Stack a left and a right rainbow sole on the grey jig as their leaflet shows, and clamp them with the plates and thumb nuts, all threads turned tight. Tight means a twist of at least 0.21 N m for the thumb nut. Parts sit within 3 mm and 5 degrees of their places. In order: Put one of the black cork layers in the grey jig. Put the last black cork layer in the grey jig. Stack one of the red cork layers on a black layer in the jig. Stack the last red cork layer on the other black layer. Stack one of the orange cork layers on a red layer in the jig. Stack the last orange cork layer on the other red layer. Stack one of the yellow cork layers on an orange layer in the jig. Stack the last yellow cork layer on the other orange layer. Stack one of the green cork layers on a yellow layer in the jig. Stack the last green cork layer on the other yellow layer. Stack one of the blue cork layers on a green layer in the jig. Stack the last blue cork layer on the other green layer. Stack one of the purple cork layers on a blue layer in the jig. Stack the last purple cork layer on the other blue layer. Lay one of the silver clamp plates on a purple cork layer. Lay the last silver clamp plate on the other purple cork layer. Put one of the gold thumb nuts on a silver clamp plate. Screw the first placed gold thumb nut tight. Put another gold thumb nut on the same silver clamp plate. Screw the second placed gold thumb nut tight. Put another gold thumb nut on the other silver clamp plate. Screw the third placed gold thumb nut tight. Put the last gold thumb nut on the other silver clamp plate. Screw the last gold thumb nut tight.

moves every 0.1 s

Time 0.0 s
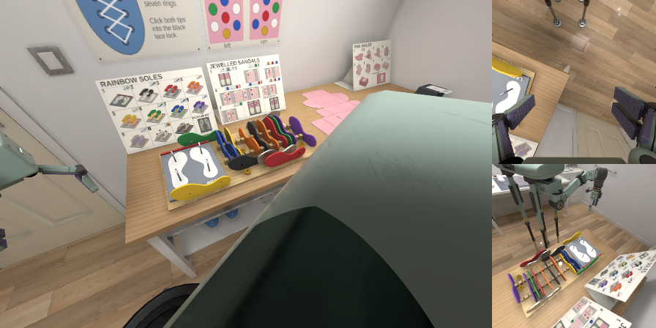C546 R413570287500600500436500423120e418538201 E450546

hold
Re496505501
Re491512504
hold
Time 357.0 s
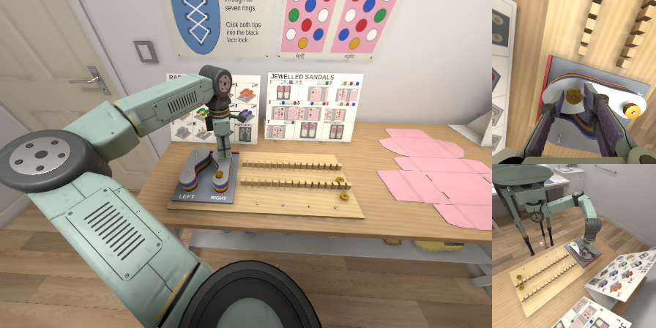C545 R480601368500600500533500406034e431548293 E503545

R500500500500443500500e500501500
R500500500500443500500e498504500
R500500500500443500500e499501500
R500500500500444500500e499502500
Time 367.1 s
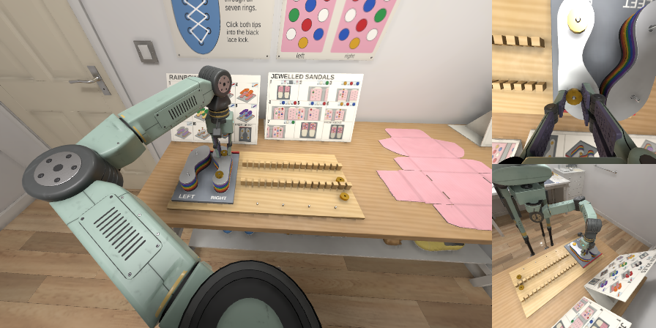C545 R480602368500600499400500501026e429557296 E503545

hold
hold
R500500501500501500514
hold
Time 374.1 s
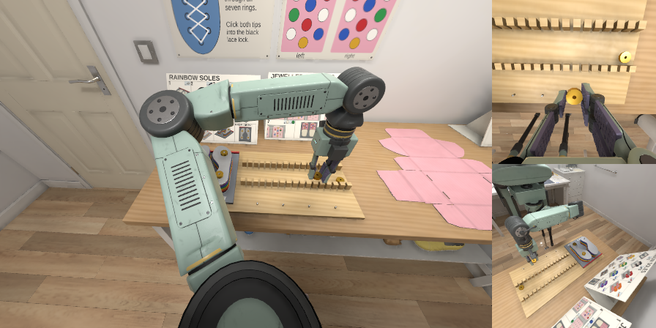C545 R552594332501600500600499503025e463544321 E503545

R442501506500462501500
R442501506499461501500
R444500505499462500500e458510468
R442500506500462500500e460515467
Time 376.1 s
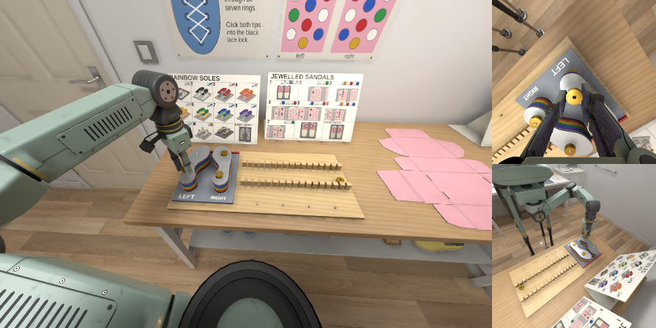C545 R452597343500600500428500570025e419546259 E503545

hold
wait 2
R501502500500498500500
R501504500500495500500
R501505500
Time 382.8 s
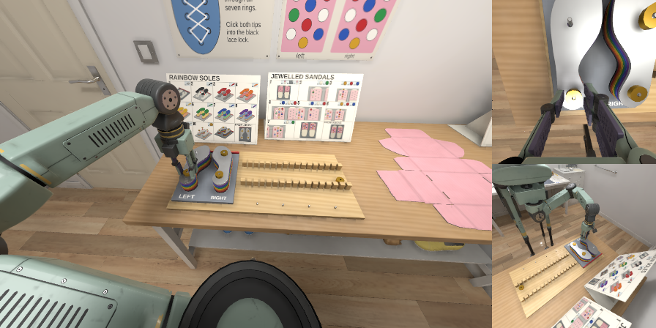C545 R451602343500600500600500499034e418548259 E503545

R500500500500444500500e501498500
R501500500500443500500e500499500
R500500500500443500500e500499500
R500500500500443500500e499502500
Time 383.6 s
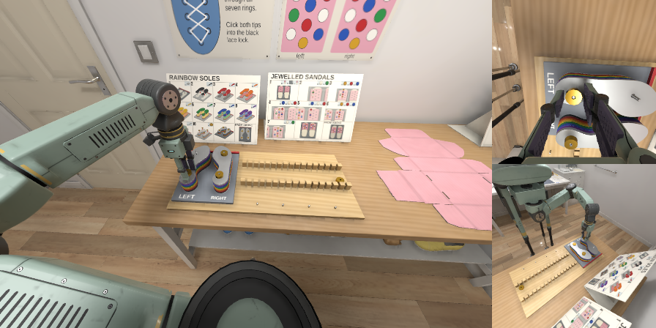C545 R452602343500600500490500599034e418548259 E503545

R500500500500443500500e500500500
R500500500500444500500
R500500500500447500466
R500500500500468500500
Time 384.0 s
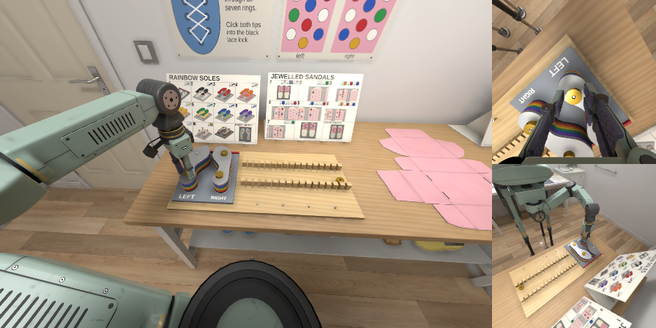C545 R452602343500600500423500564033e419544258 E503545

R500500500500494500500e499502500
R500500500500524500500
R500500500500546500500
R500500500500555500500
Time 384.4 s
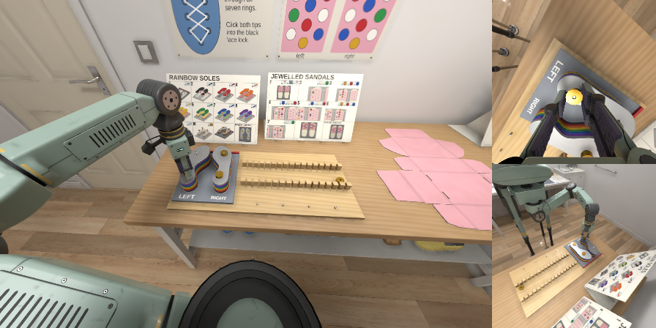C545 R452602343500600500457500590026e418548259 E503545

R500500500500556500500
R500500500500556500500
R500499501500557500500
R500499501500556500500
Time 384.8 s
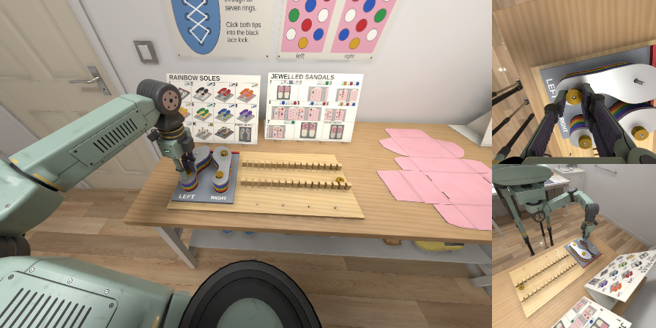C545 R452602342499600500537500593025e416555261 E503545

R500499501500557499500e499505502
R500499501500557499500
R500499501501557500500e501497499
R500499501501557500500e500498498
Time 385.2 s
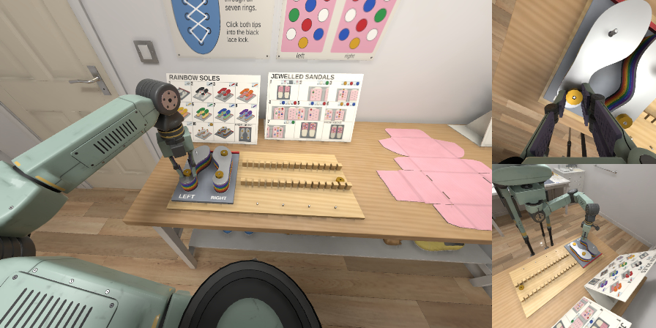C545 R451602342500600500594500534025e415557261 E503545

R501499501501557500500e501496499
R501499501500556500500e501497501
R501499501500557500500
R501499501500557500500e500499500
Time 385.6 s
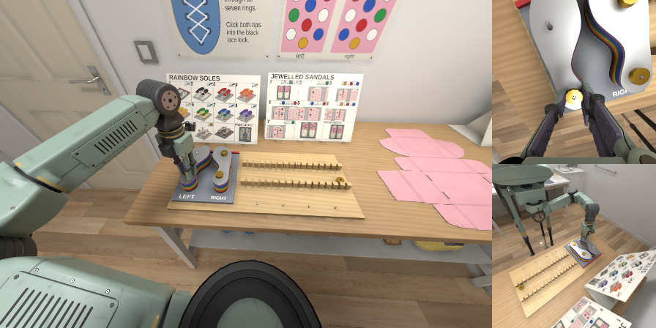C545 R451602342500600500588500453025e415558262 E503545

R501499501500557500500
R501499500500556500500e501497500
R501499500500557500500e501495498
R501499500500557500500
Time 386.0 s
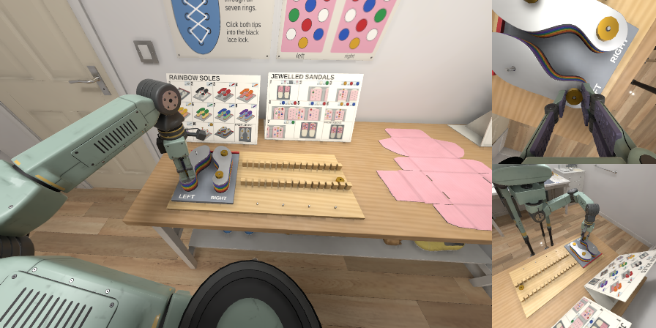C545 R451602343500600500525500403025e415556261 E503545

R501499500500558499500e500500500
R501499500500557499500e500499499
R501499500500558500500e501497500
R501499500500557500500e500498499
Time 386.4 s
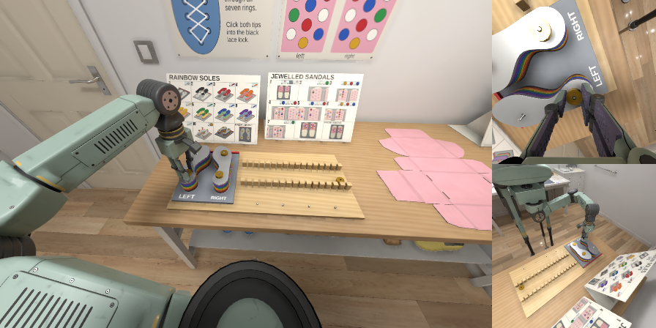C545 R452602343500600500444500417025e415557262 E503545

R501499500500556500500e500501501
R500499500500556500500e501497500
R500499500500556500500
R500499500500556500500
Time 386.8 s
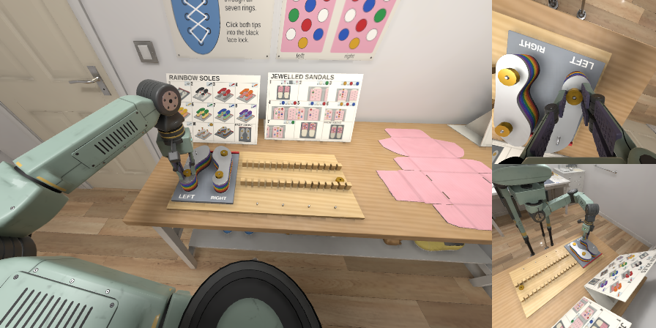C545 R451602343500600500401500485025e415557262 E503545

R500498500500554500500e498513505
R500498500500535500500
hold
hold
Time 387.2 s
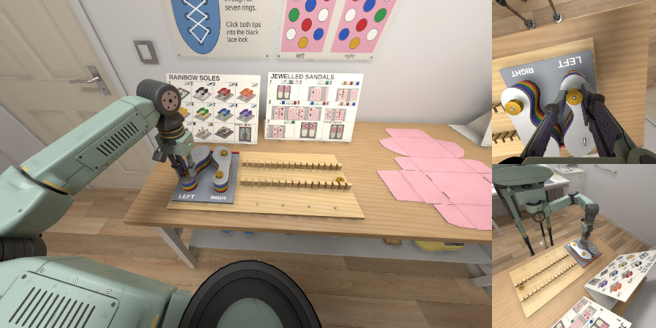C545 R452602342500600500403500526025e415561263 E503545

hold
R500499500500498500510
R500499500500493500509
R500499500500474500500
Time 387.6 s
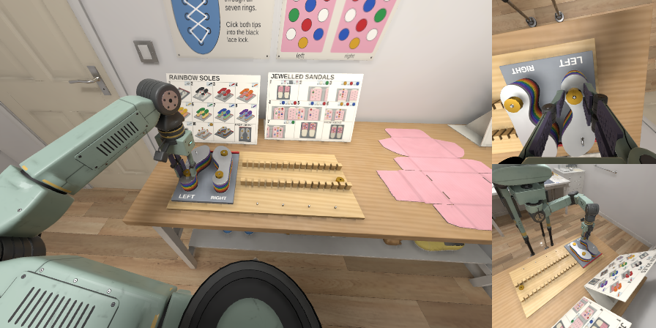C545 R452602343500600500402500522032e415561263 E503545

R500500500500454500500
R500501500500445499500
R500500500500443499500
R500500500500443500500e505479494
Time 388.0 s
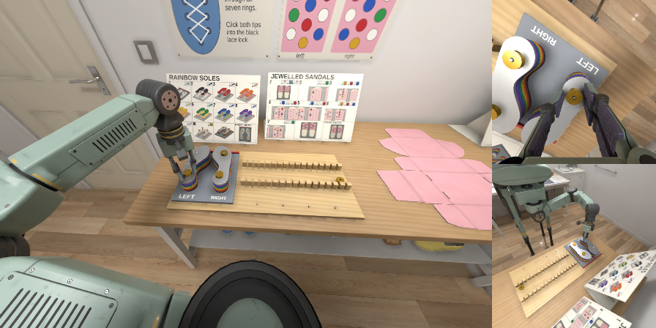C545 R452602343500600500419500442034e416555261 E503545

R500500500500443500500
R500500499500442500500
R500500500500443500500e502493497
R500500500500444500500e502495499
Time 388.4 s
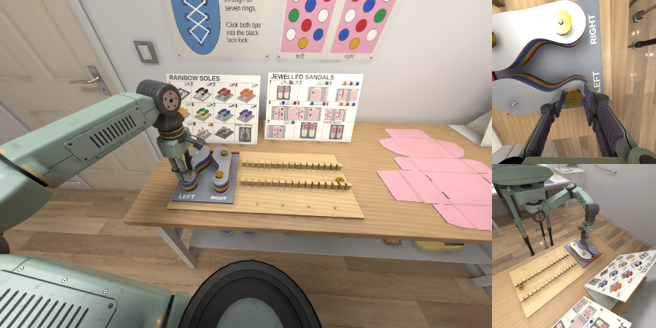C545 R452602343500600500489500401034e418548259 E503545

R500500501501443500500e500500499
R500499500500443500500e500500499
R500500500500444500500e499502500
R500500500500444500500e500500500
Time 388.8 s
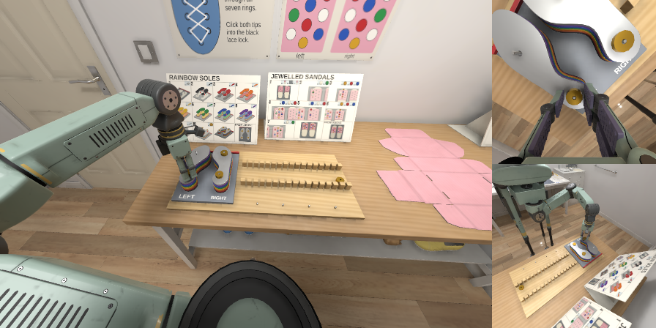C545 R451602343500600500567500425034e418548259 E503545

R501500500500443500500e499502500
R500500500500443500500e500500500
R500500500500443500500e501497499
R500500500500442500500e500500499
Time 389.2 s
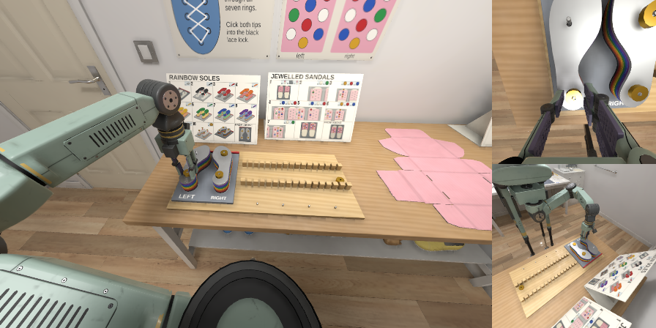C545 R452602343500600500600500500034e418547259 E503545

R500500500500442500500e500500499
R500500500500444500500e499502500
R500500500500443500500e500500500
R500500500500443500500e499502500
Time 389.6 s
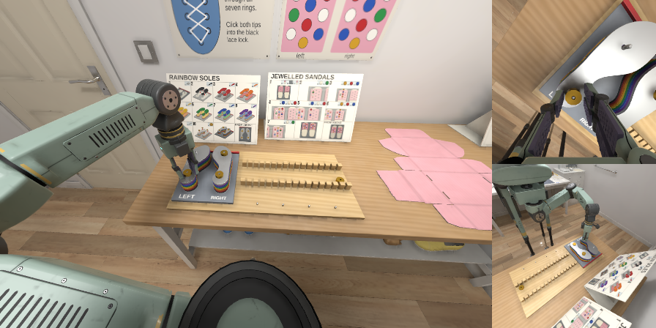C545 R452602343500600500567500574034e418547259 E503545

R500500500500443500500e501496499
R500500500500444500500e499501499
R500500500500444500500e501498500
R500500500500443500500e499503501
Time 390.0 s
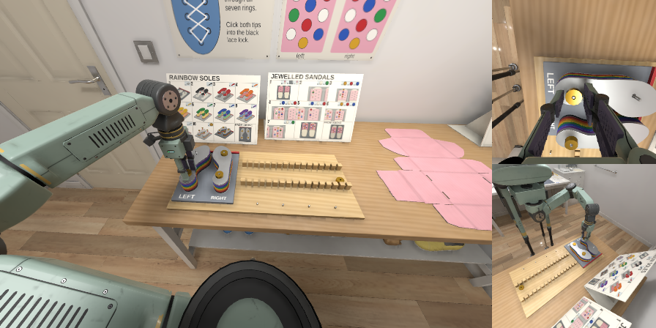C545 R452602343500600500490500600034e418547259 E503545

R500499500500442500500e500500500
R500500500500443500500
R500500500500448500466e502495499
R500500500500469500500e498505501
